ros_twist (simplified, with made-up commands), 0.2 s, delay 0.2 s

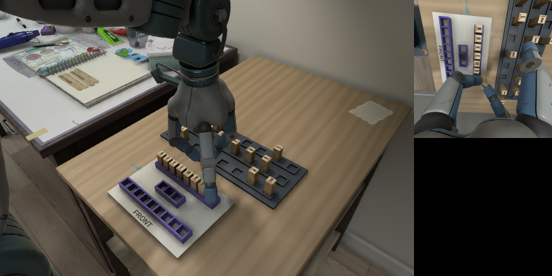R 524 -107 114, 1 0 -100, 76 -65 1, 11, tips 0 -15 157, 107 0 151, 0 15 157, -107 0 151. Base. Camera 236 -398 499, 54 53 -65, 68 -73 -3

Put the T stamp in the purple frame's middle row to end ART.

twist: {linear: {x: -0.102, y: 0.029, z: -0.003}, angular: {x: -0.03, y: 0.01, z: 1.13}}
gripper: {position: 0.000}
thumb: {thumb_x: 0.000, thumb_y: 0.000, thumb_z: 0.000}
index: {index_x: -0.006, index_y: 0.000, index_z: 0.004}
middle: {middle_x: 0.000, middle_y: 0.000, middle_z: 0.000}
ring: {ring_x: 0.009, ring_y: 0.000, ring_z: 0.004}
cmd_vel: {linear: {x: 0.000, y: 0.000}, angular: {z: 0.00}}
